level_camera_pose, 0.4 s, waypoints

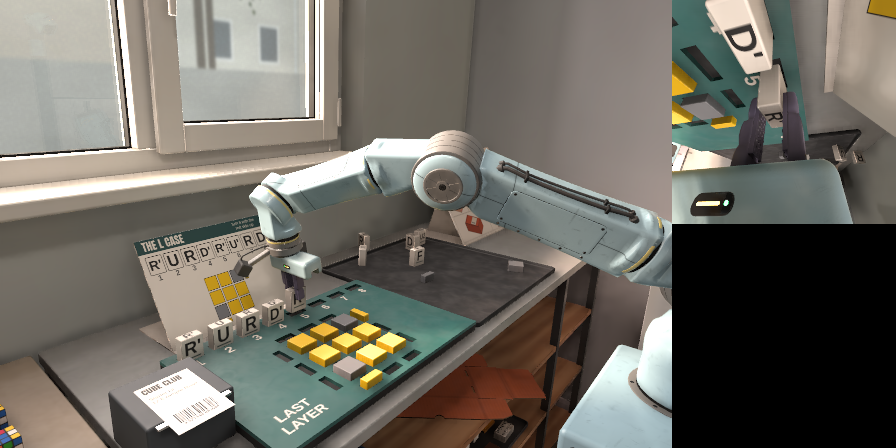R -85 377 879, 12 99 12, -74 0 68, 18. Camera 445, 0 26 96, 100 -1 0
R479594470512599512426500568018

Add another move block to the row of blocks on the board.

R479597470512598513426500568000
